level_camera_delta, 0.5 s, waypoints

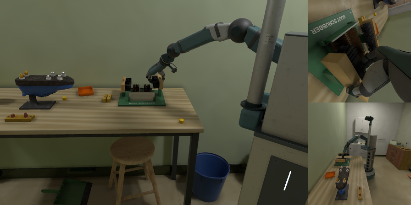R 25 412 1268, 14 84 52, -99 14 3, 52, tips 15 12 124, 21 79 126, 4 80 126. Base. Camera 522, 1 40 91, 100 -2 0

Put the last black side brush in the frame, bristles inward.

R499515499500500500485t500517498i500490499m500493499 B500500500
